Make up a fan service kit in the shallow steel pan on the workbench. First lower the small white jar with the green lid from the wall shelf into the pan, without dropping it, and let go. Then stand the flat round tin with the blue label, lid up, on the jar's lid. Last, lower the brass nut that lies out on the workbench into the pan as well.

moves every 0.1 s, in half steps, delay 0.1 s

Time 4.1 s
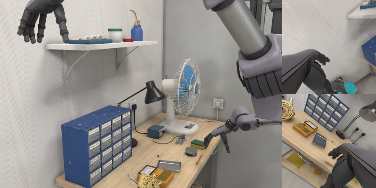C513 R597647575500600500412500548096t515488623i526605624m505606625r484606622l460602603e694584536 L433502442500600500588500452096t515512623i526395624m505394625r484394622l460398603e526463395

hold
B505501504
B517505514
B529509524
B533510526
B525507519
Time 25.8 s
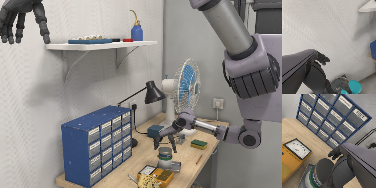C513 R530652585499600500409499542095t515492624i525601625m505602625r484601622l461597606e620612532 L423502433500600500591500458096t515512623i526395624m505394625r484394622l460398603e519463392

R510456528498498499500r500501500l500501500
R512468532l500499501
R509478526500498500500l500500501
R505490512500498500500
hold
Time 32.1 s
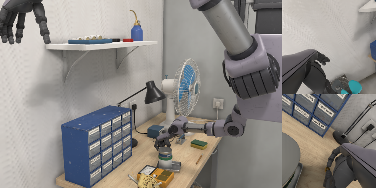C513 R530671615498600498419500558001t515533608i522555609m505544566r488541559l473537554e611607551 L423502433500600500591500458096t515512623i526395624m505394625r484394622l460398603e519463392

R543498469496540502500
R543498469497540503500
R540498469497540503500t500504498i499495498r500501499l500501499
R535498466497540503500
R529498464498540506500
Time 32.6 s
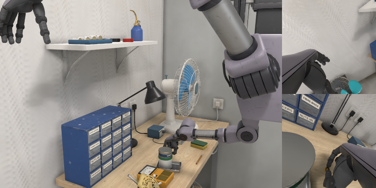C513 R541671607495600496444500583002t516533609i522555610m505545564r488542558l473538553e622610541 L423502433500600500591500458096t515512623i526395624m505394625r484394622l460398603e519463392

R524500463498540506500
R520500462499542504500
R512498462499542504500
R507500461499540504500
R506500460499540504500
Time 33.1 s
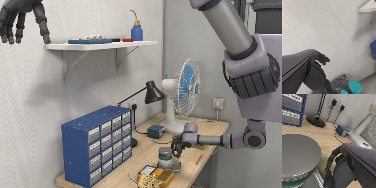C513 R546670598489599498477500597002t515533609i522554610m505545564r488543557l473539552e625612529 L423502433500600500591500458096t515512623i526395624m505394625r484394622l460398603e519463392

R504500459499540504500
R504498459499540504500
R506500460500540503500
R504502461500536503500
R501508466500532503500
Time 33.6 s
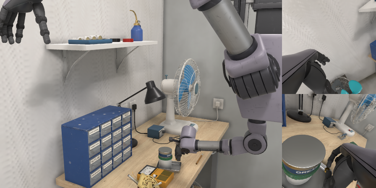C513 R548670588485599502513500599002t515533609i522554610m505545564r488543557l472539552e620612517 L423502433500600500591500458096t515512623i526395624m505394625r484394622l460398603e519462392

R498524477500524503500
R495540488502514501500
R494544495500506500500
R493538499
R495526503
